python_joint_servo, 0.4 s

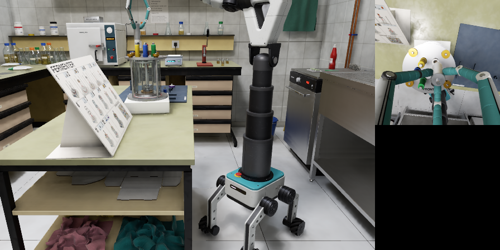R joints 110 54 -97 82 -80 101 0, 551 -302 1196, -2 -1 -100, -88 -48 2, 21, tips 0 -16 199, 16 9 199, -15 9 199. Torso joints 451. Base. Camera 1223 870 1157, -61 -74 -30, -77 64 0
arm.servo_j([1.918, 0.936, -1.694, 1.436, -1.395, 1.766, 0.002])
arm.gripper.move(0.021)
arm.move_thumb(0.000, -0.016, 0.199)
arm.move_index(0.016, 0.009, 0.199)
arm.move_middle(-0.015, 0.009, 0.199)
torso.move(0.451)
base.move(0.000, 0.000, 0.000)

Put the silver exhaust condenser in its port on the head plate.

arm.servo_j([1.902, 0.926, -1.693, 1.436, -1.400, 1.744, 0.010])
arm.gripper.move(0.007)
arm.move_thumb(0.000, 0.000, 0.193)
arm.move_index(-0.008, -0.004, 0.189)
arm.move_middle(0.010, -0.005, 0.188)
